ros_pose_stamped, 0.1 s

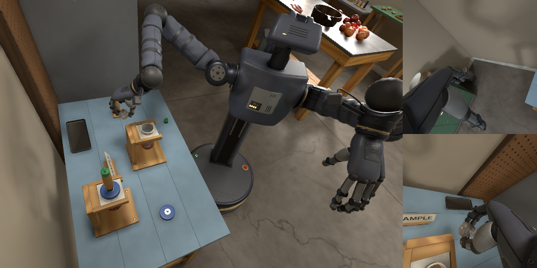R 311 -551 234, 0 -1 -100, 1 -100 1, 33, tips 15 21 125, 24 70 125, 6 70 125, -10 42 57, -22 42 52. L 594 85 492, 0 0 -100, -100 0 0, 96, tips 15 12 123, 21 -106 124, 4 -106 125, -13 -107 122, -28 -104 102. Base. Camera 904 -267 915, -65 4 -76, -16 97 19
right_pose: {position: {x: 0.3115, y: -0.5509, z: 0.2339}, orientation: {x: 1.000, y: 0.007, z: 0.002, w: 0.004}}
right_gripper: {position: 0.0334}
right_thumb: {thumb_x: 0.0152, thumb_y: 0.0211, thumb_z: 0.1245}
right_index: {index_x: 0.0238, index_y: 0.0696, index_z: 0.1253}
right_middle: {middle_x: 0.0061, middle_y: 0.0695, middle_z: 0.1254}
right_ring: {ring_x: -0.0100, ring_y: 0.0417, ring_z: 0.0575}
right_little: {little_x: -0.0219, little_y: 0.0417, little_z: 0.0521}
left_pose: {position: {x: 0.5937, y: 0.0854, z: 0.4922}, orientation: {x: -0.707, y: 0.707, z: 0.000, w: 0.000}}
left_gripper: {position: 0.0960}
left_thumb: {thumb_x: 0.0151, thumb_y: 0.0120, thumb_z: 0.1231}
left_index: {index_x: 0.0211, index_y: -0.1056, index_z: 0.1242}
left_middle: {middle_x: 0.0039, middle_y: -0.1062, middle_z: 0.1253}
left_ring: {ring_x: -0.0126, ring_y: -0.1069, ring_z: 0.1215}
left_little: {little_x: -0.0282, little_y: -0.1044, little_z: 0.1022}
base: {forward: 0.0000, left: 0.0000, turn_left: 0.000}

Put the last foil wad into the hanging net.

right_pose: {position: {x: 0.3203, y: -0.4947, z: 0.2388}, orientation: {x: 0.999, y: 0.033, z: 0.000, w: -0.001}}
right_gripper: {position: 0.0186}
right_thumb: {thumb_x: 0.0152, thumb_y: 0.0281, thumb_z: 0.1236}
right_index: {index_x: 0.0229, index_y: 0.0660, index_z: 0.1247}
right_middle: {middle_x: 0.0060, middle_y: 0.0668, middle_z: 0.1246}
right_ring: {ring_x: -0.0103, ring_y: 0.0416, ring_z: 0.0578}
right_little: {little_x: -0.0212, little_y: 0.0409, little_z: 0.0527}
left_pose: {position: {x: 0.5939, y: 0.0854, z: 0.4921}, orientation: {x: -0.707, y: 0.707, z: 0.000, w: 0.000}}
